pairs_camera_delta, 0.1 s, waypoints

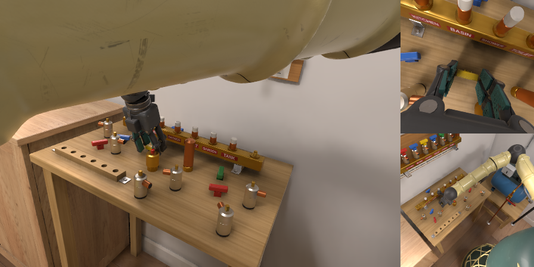R -147 38 723, 7 75 66, 88 26 -40, 51. Camera 1131, 9 -91 -40

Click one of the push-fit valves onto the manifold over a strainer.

position x=-3 y=-25 z=-12 rotation rx=-2.5 ry=+5.0 rz=+3.8
